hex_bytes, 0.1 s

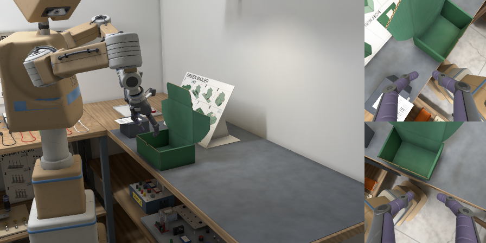R -136 477 1389, 17 92 35, 77 9 -63, 48, tips 0 -33 146, 0 32 146. L -217 477 1734, 32 92 -23, -38 -10 -92, 28, tips 0 23 146, 0 -22 147. Base. Camera 659, -1 30 95, 100 2 0

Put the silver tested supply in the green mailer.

8047F57FF7FB7FB7FF9CB8008008008008008007F77FA7FC800800800C608008008008008008007C68927A2
